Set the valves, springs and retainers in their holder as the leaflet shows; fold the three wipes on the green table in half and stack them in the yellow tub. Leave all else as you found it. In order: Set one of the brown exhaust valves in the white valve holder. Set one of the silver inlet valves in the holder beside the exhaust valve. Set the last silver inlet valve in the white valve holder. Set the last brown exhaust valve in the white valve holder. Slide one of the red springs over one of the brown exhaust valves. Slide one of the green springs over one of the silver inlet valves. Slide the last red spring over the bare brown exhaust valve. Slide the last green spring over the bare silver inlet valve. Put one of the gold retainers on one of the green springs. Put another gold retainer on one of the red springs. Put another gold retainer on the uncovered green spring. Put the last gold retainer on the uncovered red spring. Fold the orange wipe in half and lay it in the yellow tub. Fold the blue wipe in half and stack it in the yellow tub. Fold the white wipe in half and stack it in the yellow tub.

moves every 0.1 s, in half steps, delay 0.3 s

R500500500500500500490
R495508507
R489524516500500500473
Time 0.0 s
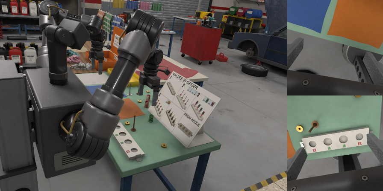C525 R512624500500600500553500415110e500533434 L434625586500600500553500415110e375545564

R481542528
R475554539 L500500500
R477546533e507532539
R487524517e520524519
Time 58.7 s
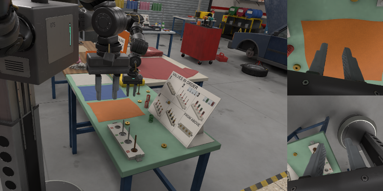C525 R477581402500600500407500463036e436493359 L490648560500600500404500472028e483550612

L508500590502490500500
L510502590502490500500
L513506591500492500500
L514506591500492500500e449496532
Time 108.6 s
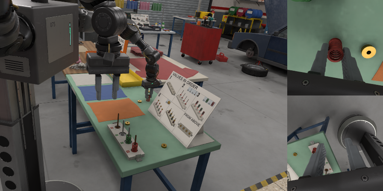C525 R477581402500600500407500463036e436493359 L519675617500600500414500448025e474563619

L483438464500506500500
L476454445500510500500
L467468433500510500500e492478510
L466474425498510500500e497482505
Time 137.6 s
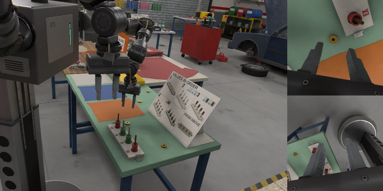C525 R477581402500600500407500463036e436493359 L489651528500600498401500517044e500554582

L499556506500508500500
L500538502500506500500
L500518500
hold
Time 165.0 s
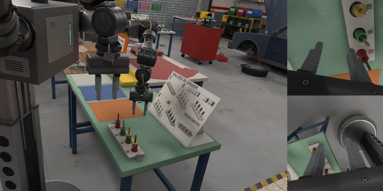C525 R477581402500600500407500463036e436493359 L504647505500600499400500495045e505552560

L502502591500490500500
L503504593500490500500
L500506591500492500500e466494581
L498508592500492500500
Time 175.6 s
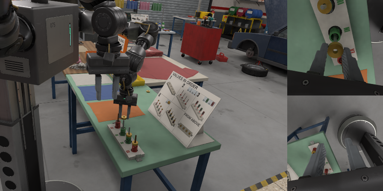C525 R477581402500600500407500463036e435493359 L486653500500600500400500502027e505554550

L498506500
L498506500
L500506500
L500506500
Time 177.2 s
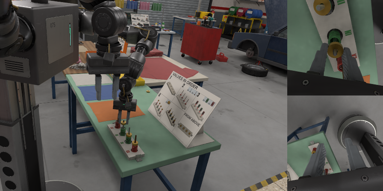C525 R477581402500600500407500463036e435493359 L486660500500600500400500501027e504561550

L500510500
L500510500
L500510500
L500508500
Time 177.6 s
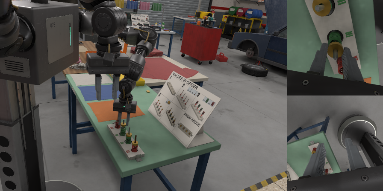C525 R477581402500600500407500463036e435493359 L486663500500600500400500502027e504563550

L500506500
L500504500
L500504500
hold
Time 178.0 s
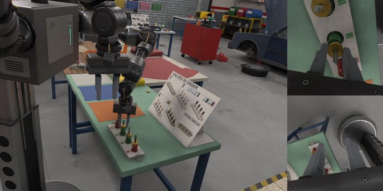C525 R477581402500600500407500463036e435493359 L486665500500600500400500501027e504564550

L498502500
L498502500
hold
L500502500
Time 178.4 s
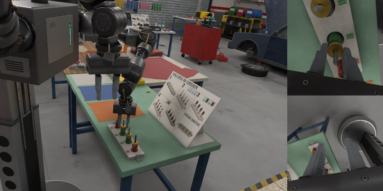C525 R477581402500600500407500463036e435493359 L486665500500600500400500502027e504565549

L500502500
L500502500
L500502500
L500502500
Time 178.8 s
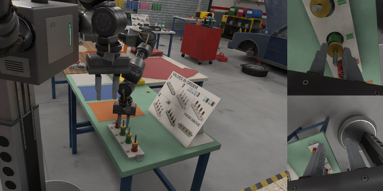C525 R477581402500600500407500463036e435493359 L486666500500600500400500502027e504565549

L500502500
L500502500
L500502500
L500502500
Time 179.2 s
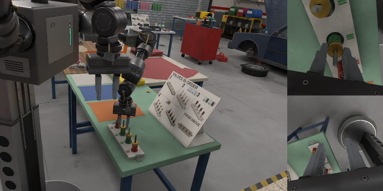C525 R477581402500600500407500463036e435493359 L486666500500600500400500502027e504566549

L500504500
L500500500
hold
hold
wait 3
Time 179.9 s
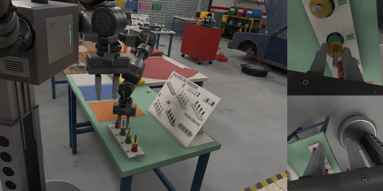C525 R477581402500600500407500463036e435493359 L486667500500600500400500502027e503566549

L500500500500500500517
hold
hold
hold
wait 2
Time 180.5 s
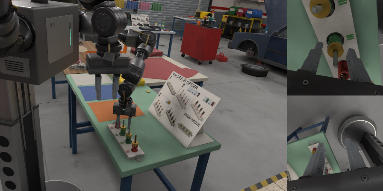C525 R477581402500600500407500463036e435493359 L486667500500600500400500502044e503566549

L498480500
L500456502
L500432502
L501420506
L502426520
L503446538502498500500
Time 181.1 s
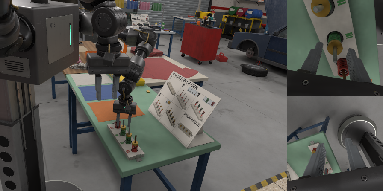C525 R477581402500600500407500463036e435493359 L486663500500600500400500502044e504563550

L507470562502494500500e499468559
L511488581500492500500e492480579
L510498590500492500500
L509500594500492500500
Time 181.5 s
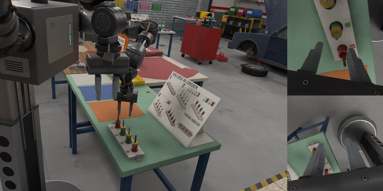C525 R477581402500600500407500463036e435493359 L486648504500600500400500501044e505552555

L511500594500492500500
L511500592500492500500
L511500592500492500500
L511500594500492500500e458488595
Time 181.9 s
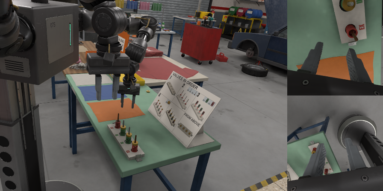C525 R477581402500600500407500463036e436493359 L488647521500600500400500495044e503549573

L509500594500492502500e454490592
L509500592500492502500e449492587
L511500594502492500500
L513500591502492498500
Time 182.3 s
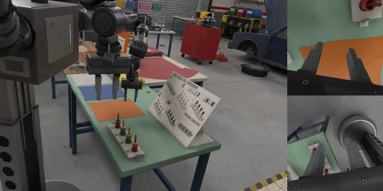C525 R477581402500600500407500463036e435493359 L491647541500600500401500489044e495548594

L511500592500492500500
L511500592500492500500
L511500594500492500500
L514502591502492500500
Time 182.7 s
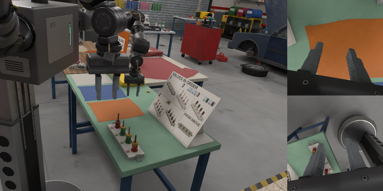C525 R477581402500600500407500463036e435493359 L493647560500600500401500484044e483547612

L518506588502492500500
L522508587502492500500e455498533
L526510587500492500500e462498527
L528510586500492500500e469500520
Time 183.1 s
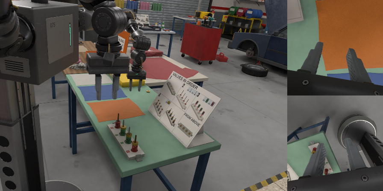C525 R477581403500600500407500463036e435493359 L495647579500600500402500478044e470548625

L526510589500492500500e471510518
L528510588500492500500e476514514
L528512586502492500500
L526512587502492498500
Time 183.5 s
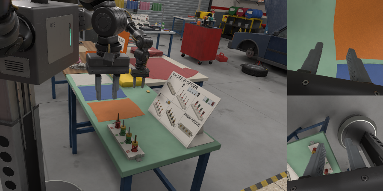C525 R477581402500600500407500463036e435493359 L501649597499600500404499473044e462548631

L528510586502492498500
L526510587500492500500
L528510586500492500500
L528510588502492500500
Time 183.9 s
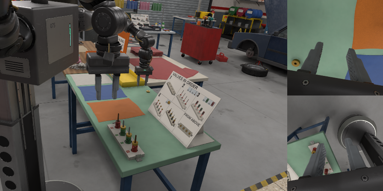C525 R477580403500600500407500463036e435493359 L506651615500600500406500467044e458550633

L528512588502492500500
L526516585502494500500
L524528575502494500500
L522542565502494498500
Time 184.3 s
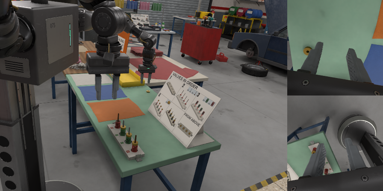C525 R477580402500600500407500463036e435493359 L512654634500600499408499462044e460552632

L518554552
L513560540500498500500
L511548526500498500500
L508534519502498500500
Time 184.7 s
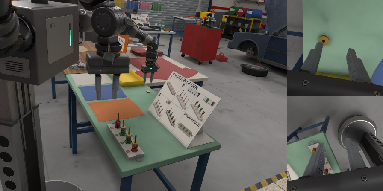C525 R477581402500600500407500463036e435493359 L517659649500600500409500458044e468559626

L504516511
L501506504
hold
hold
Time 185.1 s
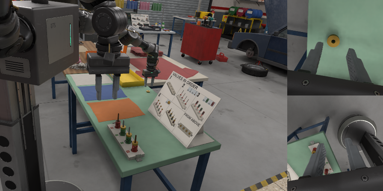C525 R477581403500600500407500463036e435493359 L520669656500600499410500456044e476572616

hold
L500506500
L500512500
L500520500
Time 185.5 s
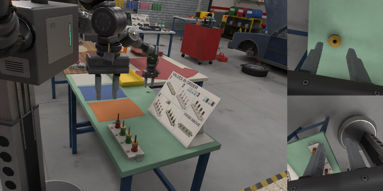C525 R477581402500600500407500463036e435493359 L520670656500600500410500456044e476574615

L500522500
L500526500
L500526500
L502524500
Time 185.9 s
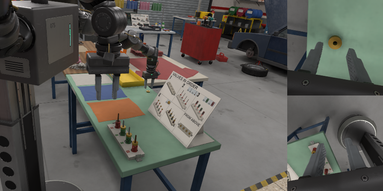C525 R477581402500600500407500463036e435493359 L520673656500600500410500456044e477577613

L500520500
L500516500
L500510500
L500506500
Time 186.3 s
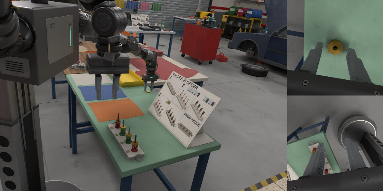C525 R477581402500600500407500463036e435493359 L520678656500600500410500456044e477584609

hold
hold
hold
L500498500500500500460
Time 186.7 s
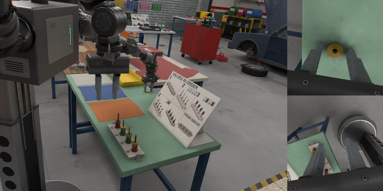C525 R477581402500600500407500463036e435493359 L520680656500600500410500456044e476587608

L500500500500500500460
L500500500500500500461
hold
hold
hold
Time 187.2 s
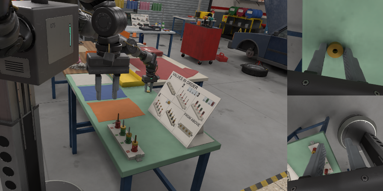C525 R477581402500600500407500463036e435493359 L520680656500600500410500456026e476587608

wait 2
L500480500
L500458498e511454514
L494440491e504428534
L487436474e479414561
L481442453498504502500e448420583
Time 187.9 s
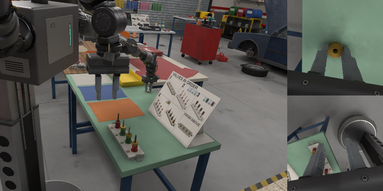C525 R477581402500600500407500463036e435493359 L520679656500600500410500456025e476586608

L481452438498508502500
L479462429500510500500
L477468419500508500500
L476472411498508500500
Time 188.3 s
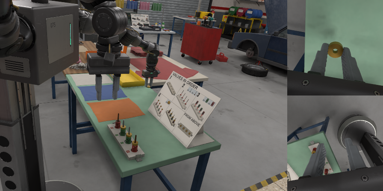C525 R477581402500600500407500463036e436493359 L518667651500600500410500457025e472570620

L475474409498508500500
L472476412498508500500
L472476412498508500500
L472474412498508500500
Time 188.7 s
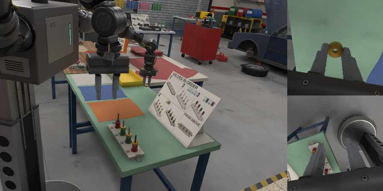C525 R477580403500600500407500463036e435493359 L514660635500600501407500463025e460562631

L473474409498508500500
L474476411500508502500
L474476411500508502500
L474474413498508500500e519492491
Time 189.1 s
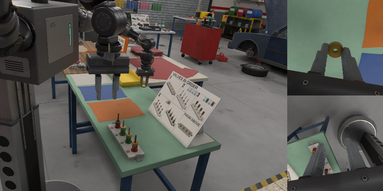C525 R477580403500600500407500463036e436493359 L508655617501600500405501469025e456560634

L474474411498508500500e524488487
L474474413498508502500e533484482
L476474411500508502500e546474473
L476478411500508500500e551466468
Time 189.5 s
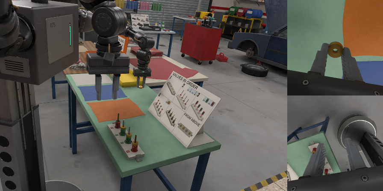C525 R477581402500600500407500463036e435493359 L503649599501600500403501474025e458559633

L474484411500508500500e556468461
L472490412498508502500e560474452
L471494410498510502500e565480443
L473496409498510500500e567480433
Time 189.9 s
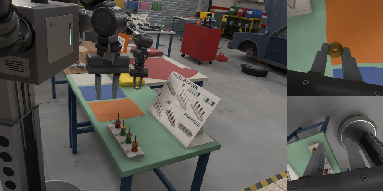C525 R477580403500600500407500463036e436493359 L498644581501600501402501480025e466554627

L473498409500508500500
L473500407500508500500
L471500408500508502500
L473498407498510500500e558500406
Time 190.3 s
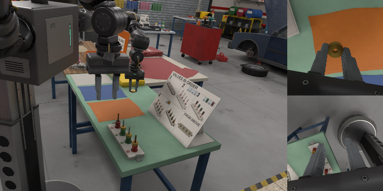C525 R477580402500600500407500463036e435493359 L492643563500600500401500486025e479549616

L473498409498510500500e556482396
L472500412500508500500e553486389
L471500410500508500500e546496386
L474498413498508500500
